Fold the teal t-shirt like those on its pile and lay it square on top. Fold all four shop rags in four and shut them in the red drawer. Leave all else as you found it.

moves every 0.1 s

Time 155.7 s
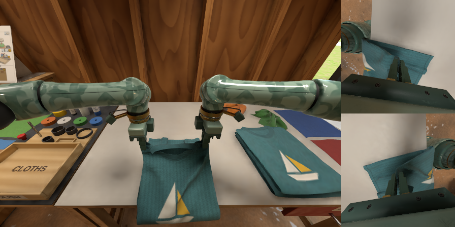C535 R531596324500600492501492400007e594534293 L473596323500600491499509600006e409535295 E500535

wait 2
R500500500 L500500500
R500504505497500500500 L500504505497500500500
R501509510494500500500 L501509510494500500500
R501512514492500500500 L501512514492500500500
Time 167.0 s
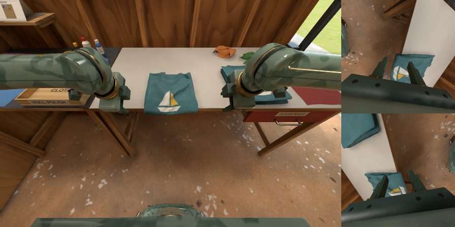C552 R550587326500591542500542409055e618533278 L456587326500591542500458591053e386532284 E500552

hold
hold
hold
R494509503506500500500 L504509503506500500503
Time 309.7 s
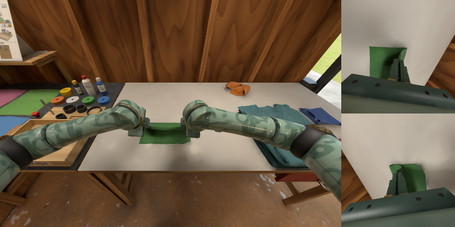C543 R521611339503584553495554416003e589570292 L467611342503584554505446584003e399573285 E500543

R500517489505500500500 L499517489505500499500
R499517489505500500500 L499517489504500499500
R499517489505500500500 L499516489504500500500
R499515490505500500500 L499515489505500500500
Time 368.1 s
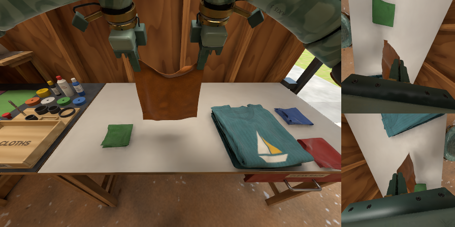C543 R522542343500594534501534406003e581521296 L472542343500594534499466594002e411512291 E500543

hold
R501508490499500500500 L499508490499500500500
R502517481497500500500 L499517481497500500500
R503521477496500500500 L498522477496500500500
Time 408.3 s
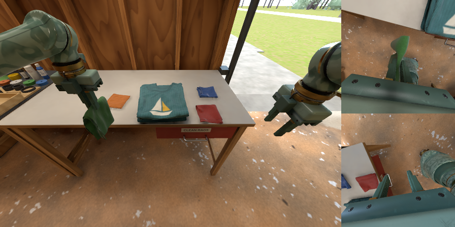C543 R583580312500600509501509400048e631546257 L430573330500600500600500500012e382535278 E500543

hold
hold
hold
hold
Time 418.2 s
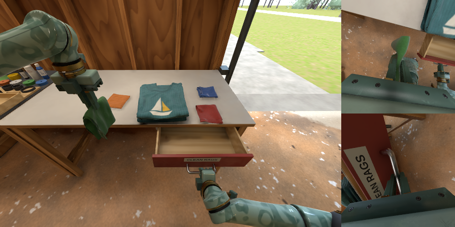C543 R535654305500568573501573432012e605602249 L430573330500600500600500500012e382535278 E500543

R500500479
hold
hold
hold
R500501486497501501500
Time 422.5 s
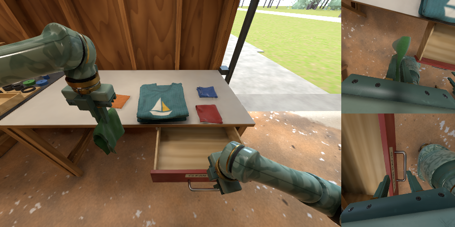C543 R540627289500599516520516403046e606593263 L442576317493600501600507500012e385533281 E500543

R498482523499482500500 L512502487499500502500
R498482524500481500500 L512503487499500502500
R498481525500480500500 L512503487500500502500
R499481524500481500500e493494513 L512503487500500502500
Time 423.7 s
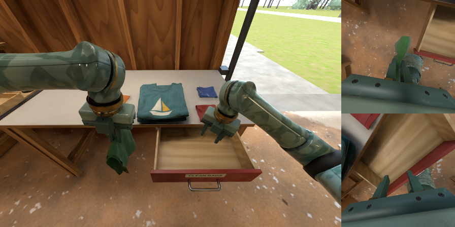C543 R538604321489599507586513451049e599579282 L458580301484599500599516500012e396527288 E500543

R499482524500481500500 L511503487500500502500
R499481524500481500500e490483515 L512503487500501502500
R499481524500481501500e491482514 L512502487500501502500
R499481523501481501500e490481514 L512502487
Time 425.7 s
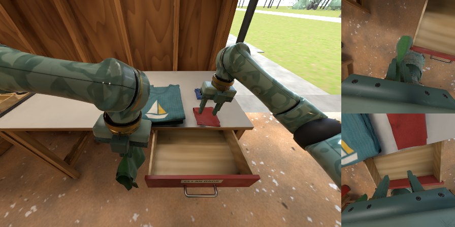C543 R537590340486599500599514500049e591564293 L467582291479598500598521500012e407523293 E500543

B521480501
B523479501
B523479501
B524478501
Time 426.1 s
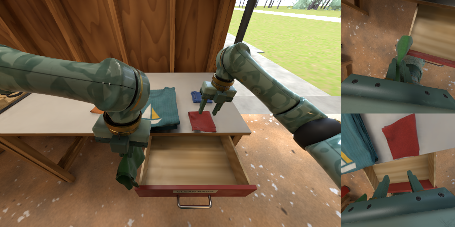C543 R537590340486599500599514500049e591564293 L467583291479598500598521500012e407523293 E500543

B524478501
B523479501
B522480500
B520481500
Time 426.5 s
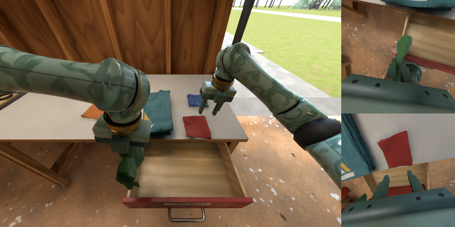C543 R537590340486599500599514500049e591564293 L467583291479598500598521500012e407523293 E500543

B518484501
B515486501
B512489501
B509492500
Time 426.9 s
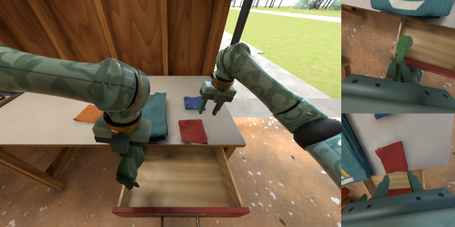C543 R537590340486599500599514500049e591564293 L467583291479598500598521500012e407523293 E500543

B506495500
hold
hold
hold
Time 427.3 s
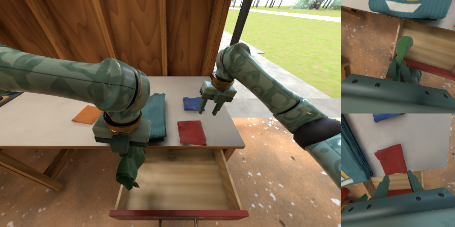C543 R537590340486599500599514500049e591564293 L467583291479598500598521500012e407523293 E500543

hold
hold
hold
R500502499e503497501 L500502499
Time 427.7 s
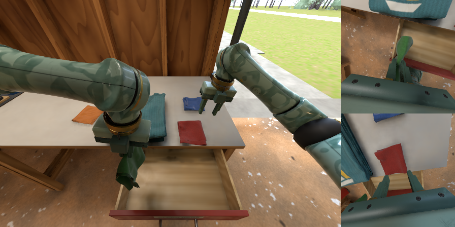C543 R537590340486599500599514500049e591564293 L467583291479598500598521500012e407523293 E500543

R500510500e509495502 L500509500e501500501
R500519501e513499504 L500518501499500500500e502504503
R500525501e513506505 L500524501e502510505
R500526500e511510505 L500527500e502514506
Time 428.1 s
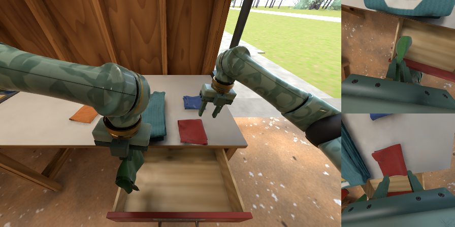C543 R537592337486599500599514500049e596559292 L467584289479598499598521499012e407520292 E500543

R500521500e509510505 L500522499e502513506
R500516499e508508506 L500517498e501510505
R500510498e508506506 L500511498501500500500e501506503
R500503498e505500504 L499504499e501500500
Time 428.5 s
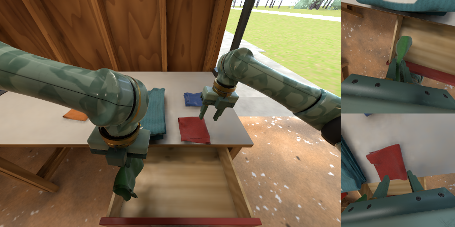C543 R537591333486599500599514500049e599554289 L467583284479598500598521500012e408516289 E500543

R500498499
hold
L500500499
hold
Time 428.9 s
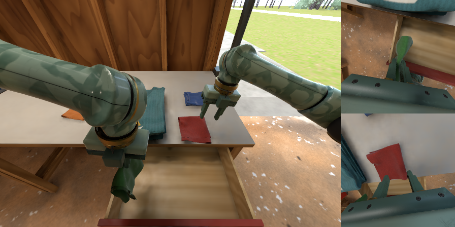C543 R537589332486599500599514500049e600552289 L467582284479598500598521500012e408514289 E500543

E500501
E500505
E500511
E500513
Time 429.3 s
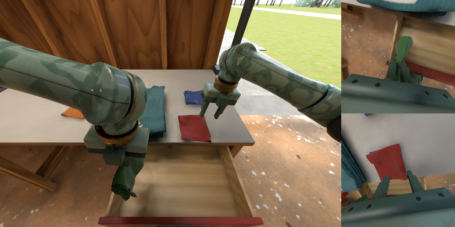C544 R537589332486599500599514500049e600552289 L467582284479598500598521500012e408514289 E500544

hold
hold
hold
hold
hold
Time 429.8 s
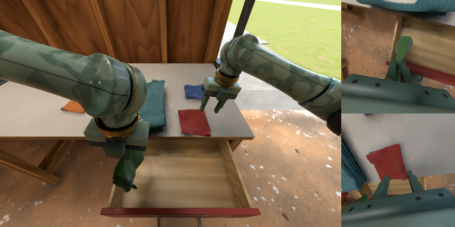C546 R537588333486599500599514500049e600551290 L467581284479598500598521500012e408513289 E500546

hold
hold
L517507498500500493500
L533514498500500485500
L541518498500500482500
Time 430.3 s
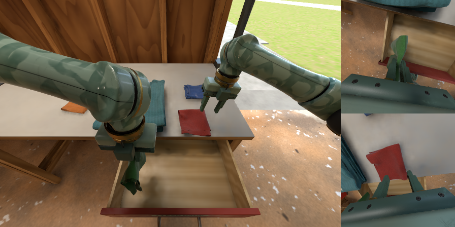C546 R537588333486599500599514500049e600551290 L475585284491600500600509500012e409518291 E500546

L541518498500500481500
L542517497499500481500
L541516498500500481500
L541516498500500481500
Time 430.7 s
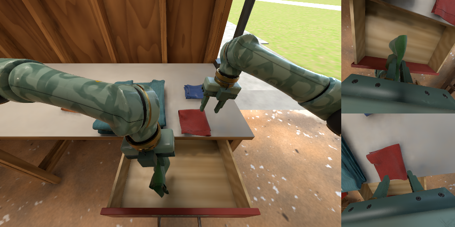C546 R537588333486599500599514500049e600551290 L492592284516599500599484500012e412532296 E500546

L541516498500500481500
L541516498500500481500
L541515498500500480500
L541515498500500480500
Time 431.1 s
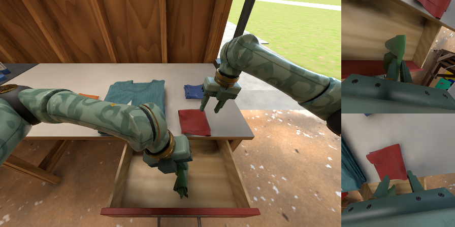C546 R537588333486599500599514500049e600551290 L509599283541591500591459500012e415549298 E500546

L537515498500500482500
L521516498500500488495
L503517499500500495495
L492517500
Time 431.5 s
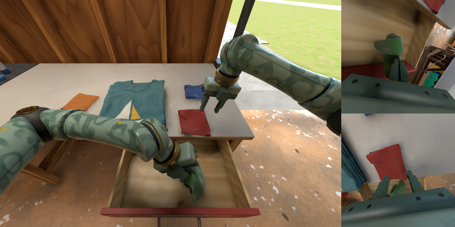C546 R537588333486599500599514500049e600551290 L515606283553585499585447500003e416563295 E500546

L489517500
L485514499
L482510499
R500499499 L480508500
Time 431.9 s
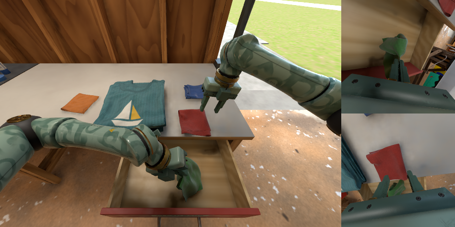C546 R537588333486599500599514500049e600551290 L509612283553585499585447500003e409567291 E500546

L480508500
L480508500
L481507499
L482509499
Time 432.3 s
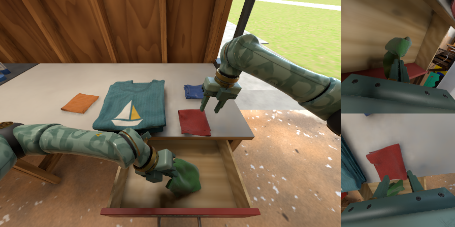C546 R537588333486599500599514500049e600551290 L502615283553585499585447500003e400568287 E500546

L484510500
L485511500
L485511499
L485510499
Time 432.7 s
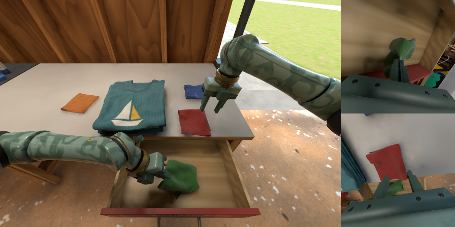C546 R537588333486599500599514500049e600551290 L494620283553585499585447500003e394569281 E500546

L486510500
L486513500501500502500
L485515500501500505500
L484516500500500506500
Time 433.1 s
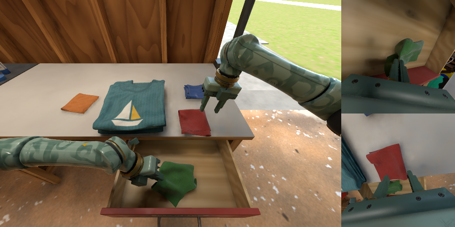C546 R537588333486599500599514500049e600551290 L488625283549587500587451499003e390570278 E500546

L485516500500499506500
L488515500500499506500
L491513500500500507500
L492511500500500507500
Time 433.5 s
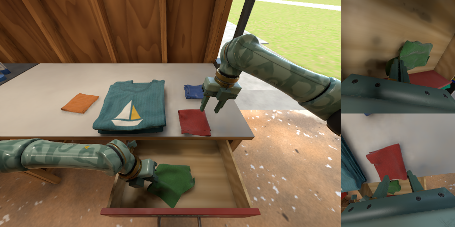C546 R537588333486599500599514500049e600551290 L484631283543590500590457500003e389571277 E500546

L493510500500500506500
L496506499
hold
L500500499
hold
E500502
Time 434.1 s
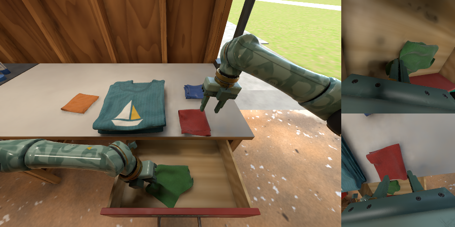C546 R537588333486599500599514500049e600551290 L482634283538593500593462500003e390571277 E500546

E500516
E500536
E500549
E500543
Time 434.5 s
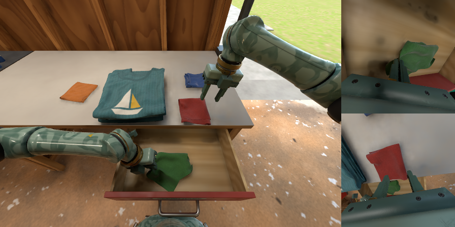C552 R537586334486599500599514500049e600548291 L482631284538593500593462500003e390569278 E500552

hold
hold
hold
hold
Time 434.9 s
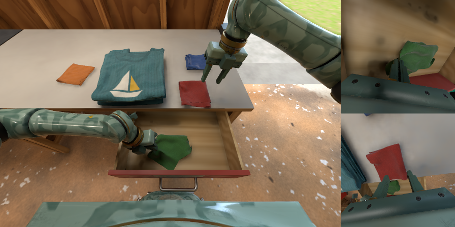C557 R537584335486599500599514500049e600546292 L482630285538593500593462500003e390567280 E500557

hold
hold
L502492500500500502500
L504484500500500504500
L505480500501500505500
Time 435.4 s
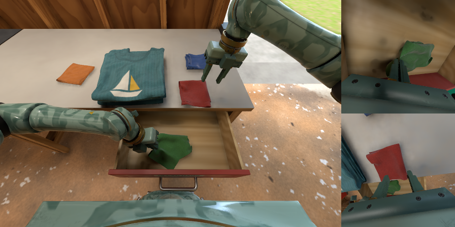C557 R537584335486599500599514500049e600546292 L483625286535594500594465500003e392565282 E500557

L505480500500500505500
L505480500500500505500
L505480500500500505500
L505480500500500505500
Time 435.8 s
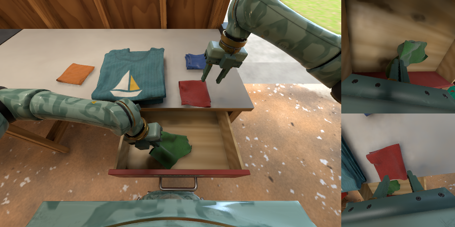C557 R537584335486599500599514500049e600546292 L485617286528596500596472500003e397559288 E500557

L505480500500500505500
L505481500500501505500
L505480500500501505500
L501477500500500505500
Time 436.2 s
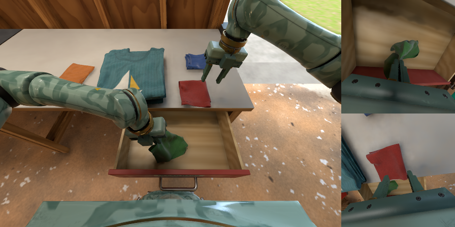C557 R537584335486599500599514500049e600546292 L487610286522598500598478499003e403550294 E500557

L496475500500500505500
L493473500500500504500
L493472500500500504500
L493473501500500505500
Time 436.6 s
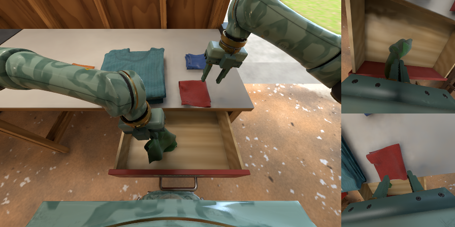C557 R537584335486599500599514500049e600546292 L485599286516599500599484500003e405539296 E500557

L493473501500500505500
L493473501500500504500
L492472500500500504500
L493473500500500504500
